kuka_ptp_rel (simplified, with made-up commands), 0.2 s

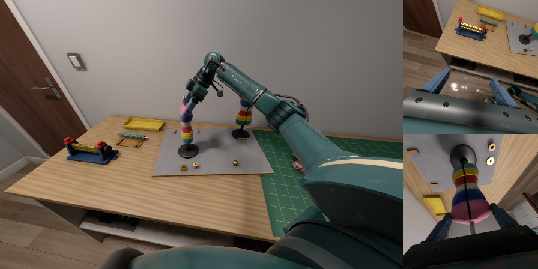R joints 78 40 -53 69 -85 89 -44, 599 -221 263, 19 53 -83, -94 33 -1, 88. L joints 132 92 -109 100 -71 78 -24, 442 446 313, 52 -36 -78, -56 -83 1, 92. Torso joints 404. Base. Head -28 38. Camera 106 -40 525, 70 -37 -61, -47 -89 0

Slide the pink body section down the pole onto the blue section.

R: PTP_REL {A1 -0.01, A2 0.00, A3 0.01, A4 -0.05, A5 0.07, A6 0.05, A7 -0.01}
R: GRIP(100.7)
